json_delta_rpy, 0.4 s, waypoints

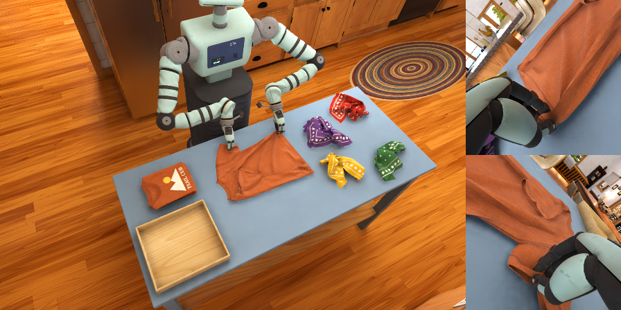R 394 -111 851, 10 -3 -99, 93 -34 11, 0, tips 14 39 100, 18 49 103, 3 47 102. L 409 153 860, 12 0 -99, -99 1 -12, 0, tips 14 -38 101, 18 -49 105, 3 -45 103. Base. Camera 1202 -522 2098, -50 27 -82, 43 90 3

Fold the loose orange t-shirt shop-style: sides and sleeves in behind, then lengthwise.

{"right": {"position": {"x": 2.7, "y": -0.8, "z": -1.4}, "thumb": {"thumb_x": 2.0, "thumb_y": 15.3, "thumb_z": -6.7}, "index": {"index_x": -1.0, "index_y": -14.9, "index_z": -4.7}, "middle": {"middle_x": 0.0, "middle_y": -5.0, "middle_z": -1.0}}, "left": {"position": {"x": 0.2, "y": -0.2, "z": -0.2}, "thumb": {"thumb_x": 2.7, "thumb_y": -18.4, "thumb_z": -9.9}, "index": {"index_x": -1.6, "index_y": 16.8, "index_z": -7.5}, "middle": {"middle_x": 0.4, "middle_y": 3.4, "middle_z": -1.7}}, "base": {"forward": -0.1, "left": 0.1, "turn_left": 0.0}}
